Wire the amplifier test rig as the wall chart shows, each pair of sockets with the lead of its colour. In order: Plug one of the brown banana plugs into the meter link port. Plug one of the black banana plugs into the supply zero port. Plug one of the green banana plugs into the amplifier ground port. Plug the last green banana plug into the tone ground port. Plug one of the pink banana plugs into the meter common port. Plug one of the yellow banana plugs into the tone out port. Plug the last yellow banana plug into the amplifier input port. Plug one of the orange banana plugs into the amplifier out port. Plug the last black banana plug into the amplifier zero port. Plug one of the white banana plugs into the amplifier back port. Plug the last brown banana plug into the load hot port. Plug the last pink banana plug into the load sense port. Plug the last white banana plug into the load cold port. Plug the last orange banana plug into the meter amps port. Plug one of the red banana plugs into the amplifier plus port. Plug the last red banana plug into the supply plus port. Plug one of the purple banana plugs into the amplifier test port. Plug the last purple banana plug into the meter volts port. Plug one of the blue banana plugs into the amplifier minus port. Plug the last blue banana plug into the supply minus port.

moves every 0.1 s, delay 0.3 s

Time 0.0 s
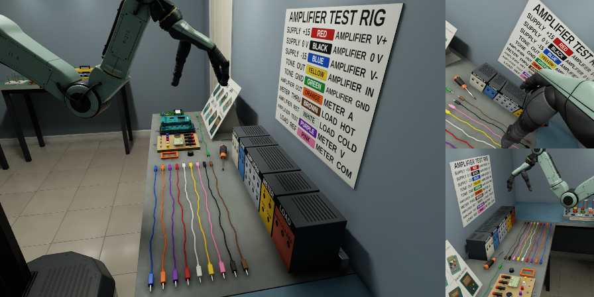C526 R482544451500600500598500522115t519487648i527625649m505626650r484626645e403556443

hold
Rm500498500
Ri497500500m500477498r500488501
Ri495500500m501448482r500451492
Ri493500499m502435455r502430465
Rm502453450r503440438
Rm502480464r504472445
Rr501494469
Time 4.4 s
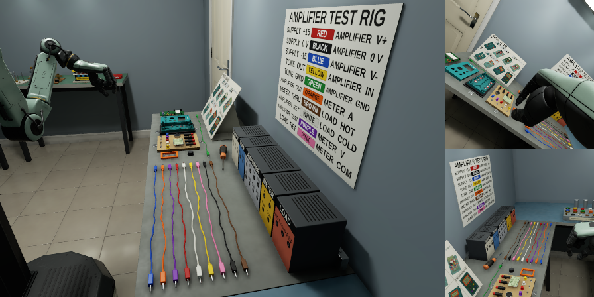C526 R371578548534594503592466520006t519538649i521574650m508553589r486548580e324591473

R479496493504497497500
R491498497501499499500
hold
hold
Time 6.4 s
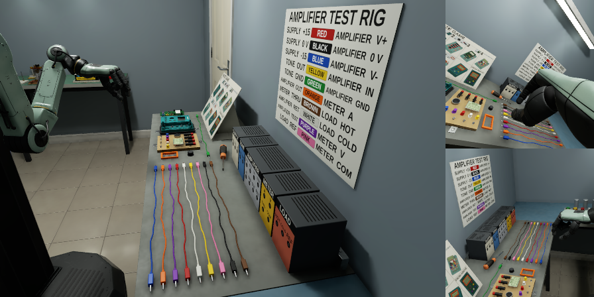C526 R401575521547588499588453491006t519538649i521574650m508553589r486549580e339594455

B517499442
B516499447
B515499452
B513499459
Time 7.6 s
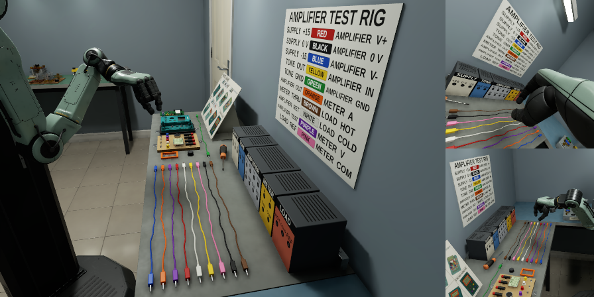C526 R440575479543589482578454459006t519538649i521574650m508553589r486549580e358594440

hold
R500502500
R500508500e500508500
R500515500e500517501
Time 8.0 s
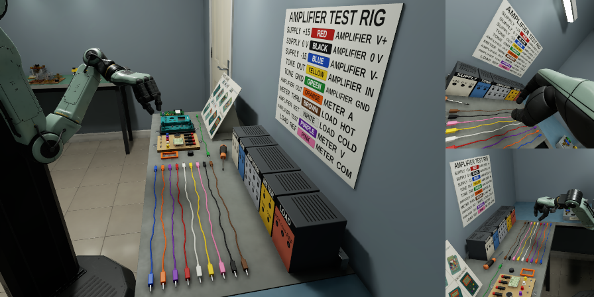C526 R439575479543588482578453459006t519538649i521574650m508553589r486549580e358594440

R500521500e500521500
R500526500e498521496
R500524500e499521497
R500521500e500521500
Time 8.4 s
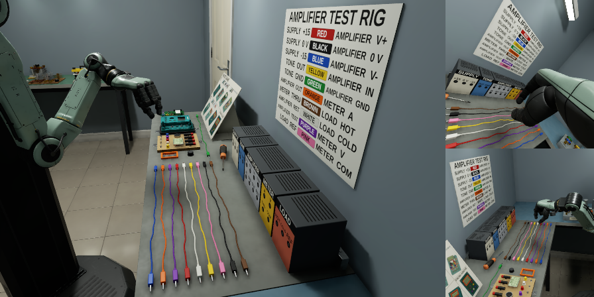C526 R439580479543588482578453459006t519538649i521574650m508553589r486549580e358597440

R500520500e500521500
R500521500e500520500
R500519500e500520501
R500518500e501520501
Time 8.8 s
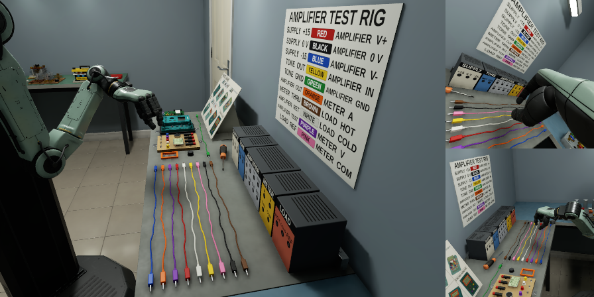C526 R439590479543588482578453459006t519538649i521574650m508553589r486549580e357607439

R500517500e501520502
R500513500e502519504
hold
hold
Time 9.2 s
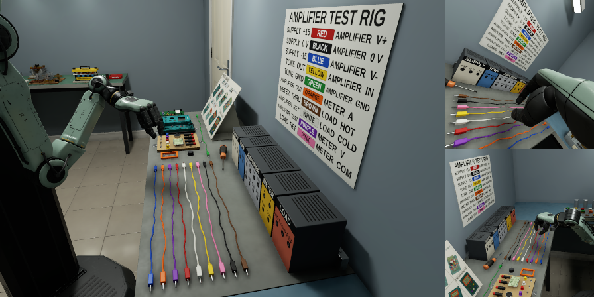C526 R439599480543588482578453459006t519538649i521574650m508553589r486549580e357616439

hold
hold
hold
R508504502502496503500
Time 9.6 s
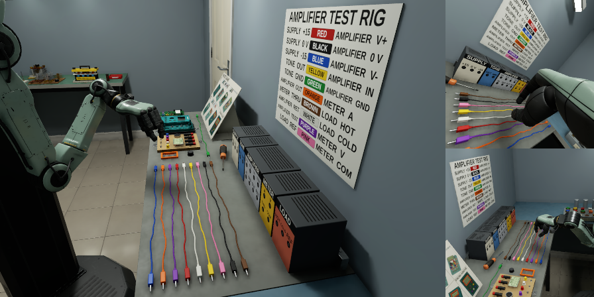C526 R439601480543588482578453459006t519538649i521574650m508553589r486549580e358620441

R518508504505493506500
R530513507506491508500
R540517510507490509500
R544519512507490509500
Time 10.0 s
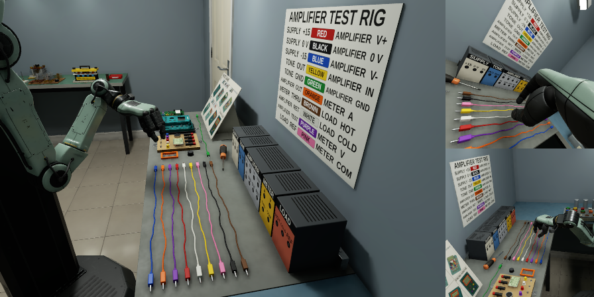C526 R442602480541590485581457461006t519538649i521574650m508553589r486548580e358620440

R544519513506490509500
R544519512506489508500
R544519512507490508500
R544519512507490508500
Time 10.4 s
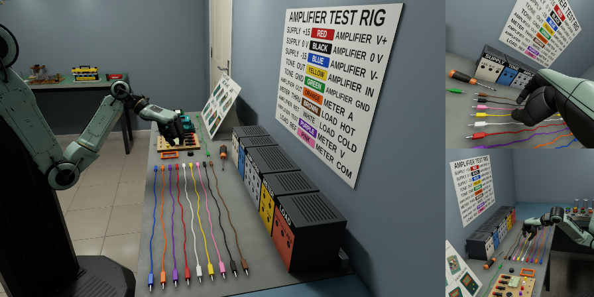C526 R458610486528596499591473470006t519538649i521574650m508553589r486549580e365619443

R543520512507490509500
R539522510507490509500
R534523509507491508500
R523522506505492507500
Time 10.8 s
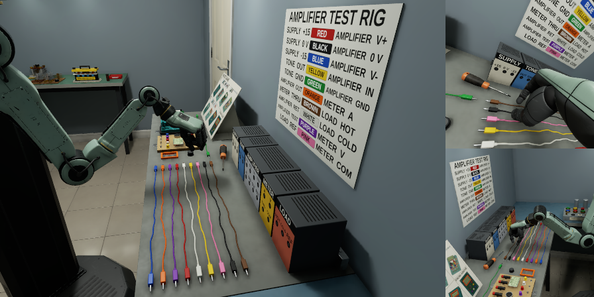C526 R477619492514598511598488483006t519538649i521574650m508553589r486549580e377616447

R513520503504494505500
R506512501
hold
R500500499500500500500
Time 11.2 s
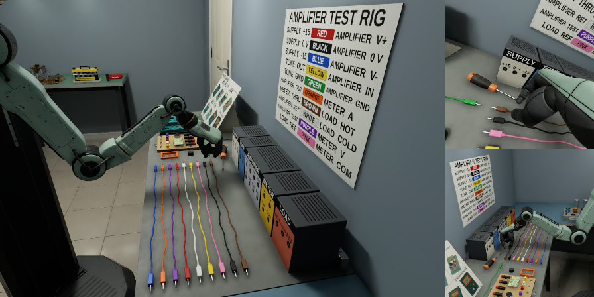C526 R488629495499598520600502495006t519538649i521574650m508553589r486549580e389612448

hold
R500500500
hold
hold
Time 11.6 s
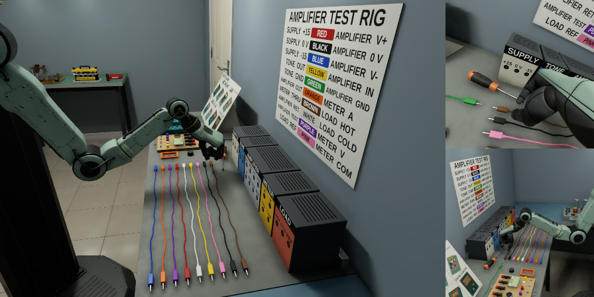C526 R489631496498598521600503497006t519538649i521574650m508553589r486549580e390612447

hold
R501507507500494500500i500499500
R502515515500489500500
R502517516500489500500
R502517513500490499500
R501517507500494499500
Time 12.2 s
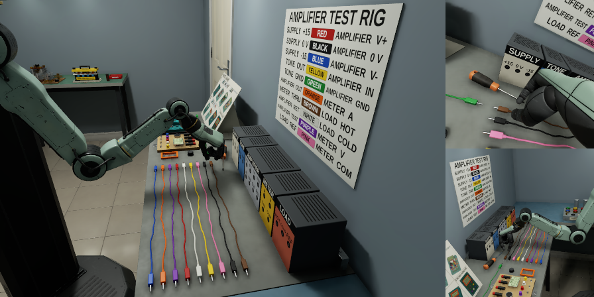C526 R489632497497598521600503500006t519538649i521574650m508553589r486549580e390612447

R500516502501498500500
R499510500t500501499
Rm500500501
Ri500501500
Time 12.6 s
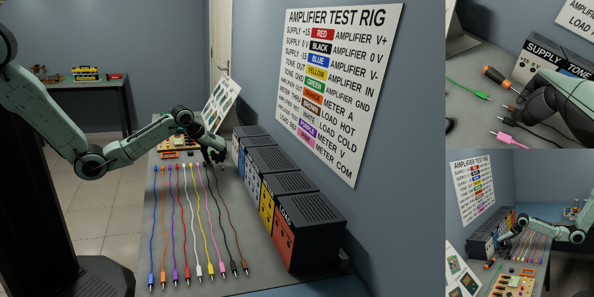C526 R490639502494598520599503514006t520538649i521573650m508553589r486549580e391612447

Rt500502500
Rt500506499i500497499m500500499
R500503500t501513497i502489497m500499496r500500497
R500501500t502519494i503482494r500500496
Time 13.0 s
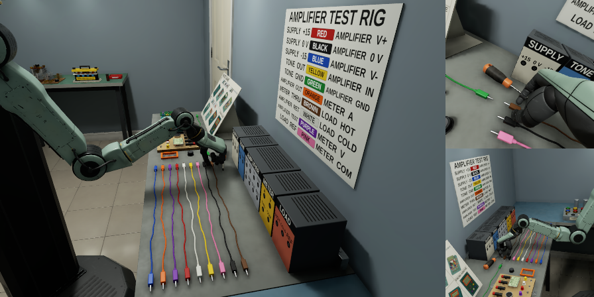C526 R490641502495598521599502515007t520537649i521573650m508553590r486549580e390612447

Rm500500496
Rt501516495m500500496r500500497
Rt501513496i502489496m500500496r500500497
Rt501511497i501491497m500500496r500500497
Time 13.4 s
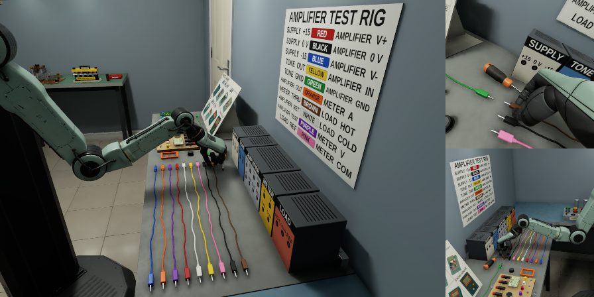C526 R490641502494598520599503515000t520542648i522568648m508552587r486549577e390612447

R500498499500501500500t500504499i500497500m500500496r500501497
R496486496500505500500i500497499m500500496r500501497
R492473490500510499500t501504499m500500496r500501497
R485468480501514499500t501507498i501493498r500501497
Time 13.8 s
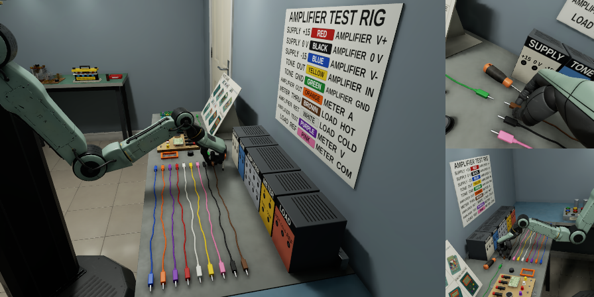C526 R490641502494598520599503515000t520543648i522568648m508552582r486549573e390612447

R478470470501517499500t501509498i501491498m500501498
R476474463500518499500t502511497i502489497r500501498
R477478459500518499500t502513496i502488495m500501499r500501499
R480482457500518499500t502514495i503486494m500501499r500501499
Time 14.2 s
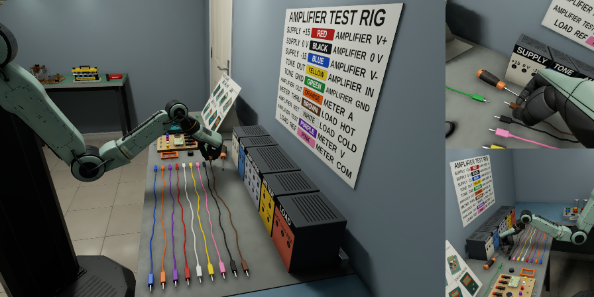C526 R487632498498598522600502501000t520542648i522569649m508552577r486550570e387613446

R483485455500518499500t502516494i503485494
R487488454500518499500
R491491455500518499500t502516495
R496494455500518500500
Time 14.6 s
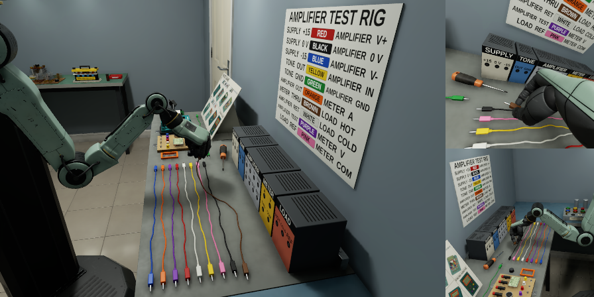C526 R477621480507597523596499474000t520543648i522568649m508554576r486551568e379617442

R500496455500518500500
R506497456500518500500
R510499457500518500500
R516501459500518499500
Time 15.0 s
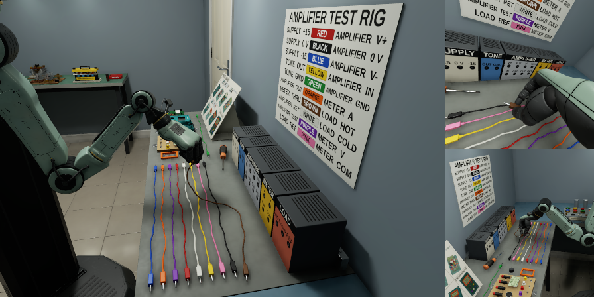C526 R474617463514597521588498452000t520543648i523568649m508554576r486551567e375618437

R520502460500518499500
R525505462500518500500
R530507464500519500500
R534509467501519499500
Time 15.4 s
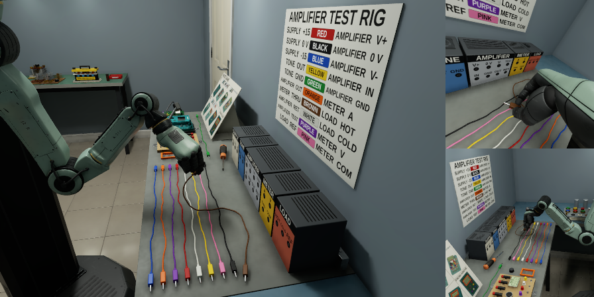C526 R477616444520596518571498430000t520543648i523568649m508554576r486551567e377618435

R537511470501518499500
R540514473501517499500t503515495
R542517477501517499500
R540519484500516498500
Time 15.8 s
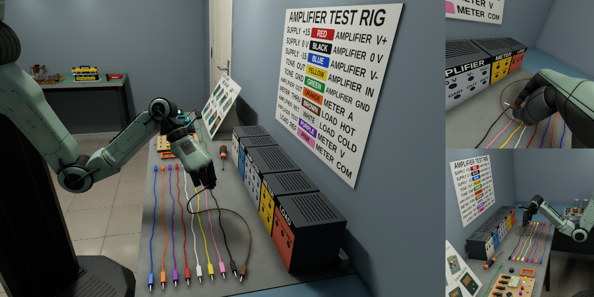C526 R491619426525596513546500411000t520543648i523568649m508554576r486551567e388614434

R536520490500514498500
R528518495500512499500
R519515499500509499500
R509509501
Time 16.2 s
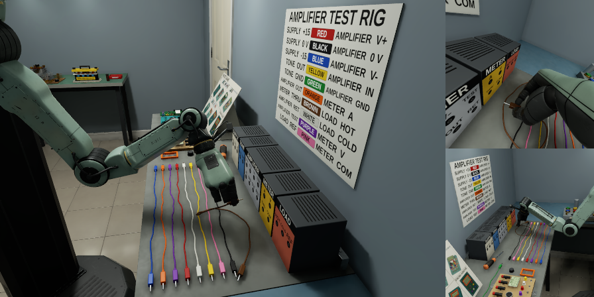C526 R507625416528596509525501403000t520543648i523568649m508554576r486551567e403608433

hold
R500499500t504513496i501487495
Rt503507498i500493498
Rt503505499i500495499
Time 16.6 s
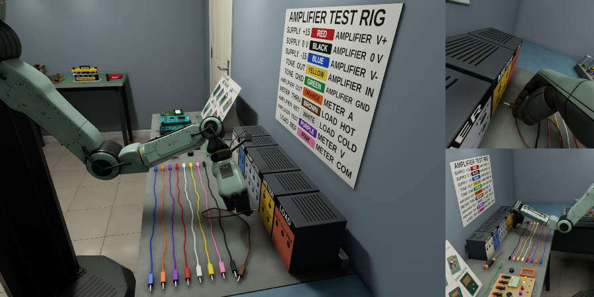C526 R518633414530595504510501400000t520543648i523568649m508554576r486551567e410603434

hold
Rt501505499
Rt500507499i500492498
hold
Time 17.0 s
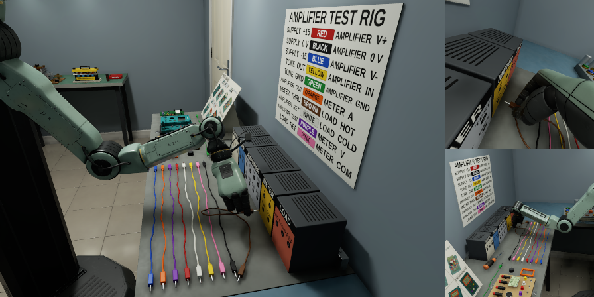C526 R518633414531595504510501401000t521543648i522569649m508554576r486551567e410603434

hold
hold
R503500500499496500500
R506501501499491500500
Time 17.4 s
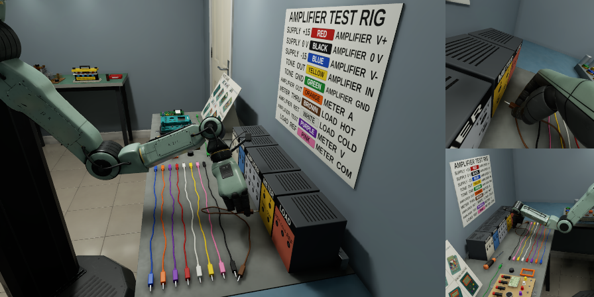C526 R518633414531595504510501401000t521542649i522569650m508554575r486551567e410603434

R508501501499491500500
R508500501499493500500
R509499502
R509500502500499501500
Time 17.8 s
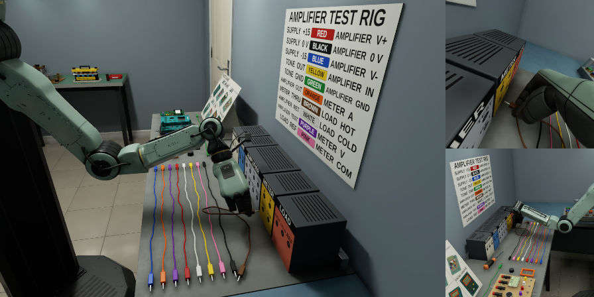C526 R519633415530595505517500401000t521542649i522569650m508554575r486551567e410603434

Rt501508497i501491497
Rt502509497i502490496
R500500500t499506498i500496499
Rt498497501i499506502m500498514r500497512
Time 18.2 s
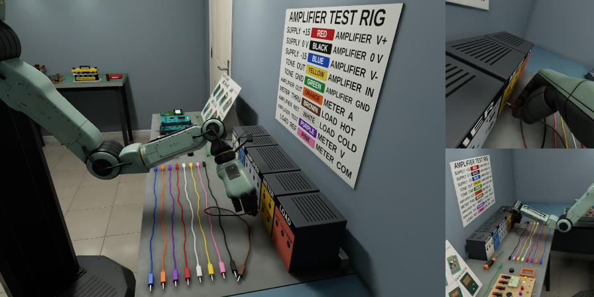C526 R522633415529596506523500403000t520543649i522569650m508554575r486551567e412601434

Rt498500501i499503502
Rt499501501i500500501r500498510
Ri500497501
Rt500504500i500496500
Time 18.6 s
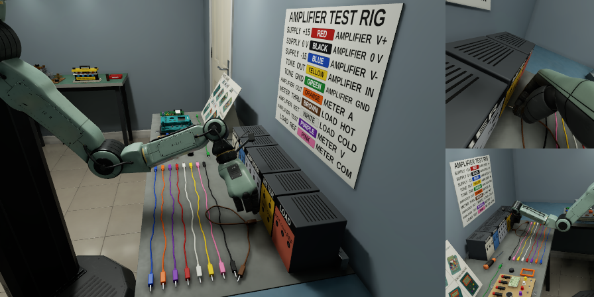C526 R523633415529596506523500403000t520548647i522564649m508553578r487550570e412601434

Rt500502499i500498499
Rt501510497i502490496m500500498r500500498
Rt501507498i501494498m500500496r500500496
Rt500504499i500497499
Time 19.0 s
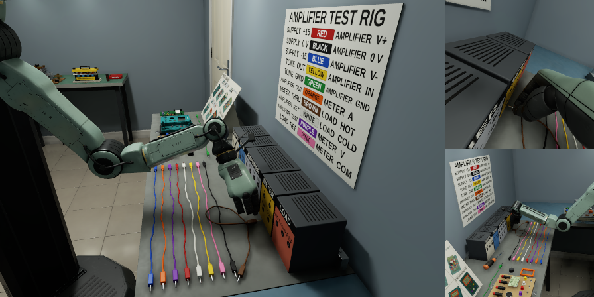C526 R523633415529596506523500403000t519548649i522565651m508552589r486548580e412601434

R493498495500499502500t500501500i500499500m500500499r500500499
R485495488501499505500t500494500i499505500m500500502r500500502
R482494486501500506500t500489500i499510500m500500504r500500504
R483494486500500506500
